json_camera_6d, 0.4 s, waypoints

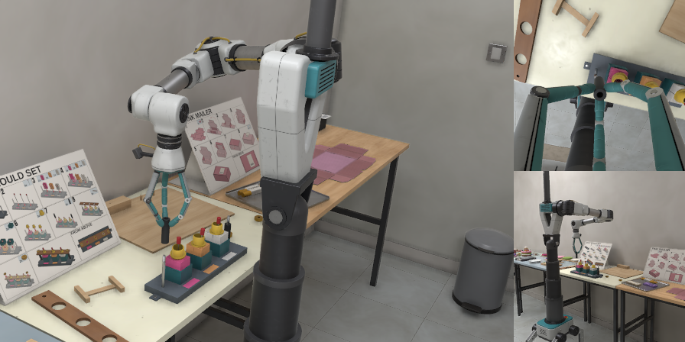R -229 128 1600, -9 93 35, 71 -19 68, 14, tips 0 -13 198, 12 7 199, -11 7 199. Base. Camera 1705, 9 -93 -35
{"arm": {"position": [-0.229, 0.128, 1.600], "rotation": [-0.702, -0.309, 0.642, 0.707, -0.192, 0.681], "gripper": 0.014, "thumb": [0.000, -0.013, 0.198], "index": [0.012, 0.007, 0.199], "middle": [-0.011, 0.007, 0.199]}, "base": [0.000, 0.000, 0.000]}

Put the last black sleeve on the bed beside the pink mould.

{"arm": {"position": [-0.233, 0.166, 1.604], "rotation": [-0.702, -0.323, 0.635, 0.707, -0.208, 0.676], "gripper": 0.000, "thumb": [0.000, 0.000, 0.194], "index": [-0.007, -0.005, 0.191], "middle": [0.007, -0.004, 0.191]}, "base": [0.000, 0.000, 0.000]}
